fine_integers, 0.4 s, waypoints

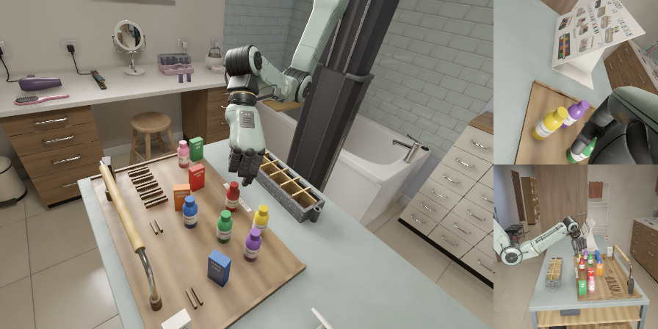R 624 215 134, 8 -3 -100, 48 88 1, 20, tips 19 29 149, 20 83 150, 8 53 89, -14 49 80. Base. Camera 966 550 527, -57 -55 -61, -75 65 12
62419,21536,13428,7556,29616,-209,1998,1937,2876,14863,1988,8315,14985,817,5253,8943,-1364,4862,7962,0,0,0

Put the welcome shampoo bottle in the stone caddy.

67539,24516,13376,9889,29442,-81,1526,1948,3022,14859,1909,8254,14996,849,5241,8930,-1364,4762,7962,0,-1,3
